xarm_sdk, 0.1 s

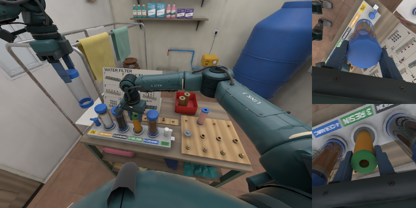R 477 5 140, 0 1 -100, 49 87 0, 40. L 541 217 378, 0 0 -100, 100 1 0, 57. Base. Head -13 42. Camera 111 -18 560, 72 -17 -67, -22 -98 0
right.set_servo_cartesian([477.2, 4.8, 140.1, 179.8, -0.4, 150.7])
right.set_gripper_position(306)
left.set_servo_cartesian([540.9, 217.3, 377.6, -180.0, 0.2, 90.8])
left.set_gripper_position(440)
base.move(0.0, 0.0, 0.0)
head.move(-12.8, 42.0)

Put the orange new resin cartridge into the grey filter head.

right.set_servo_cartesian([477.1, 3.9, 136.4, 179.9, -0.2, 150.7])
right.set_gripper_position(0)
left.set_servo_cartesian([540.8, 217.1, 378.1, -180.0, 0.2, 90.8])
left.set_gripper_position(365)
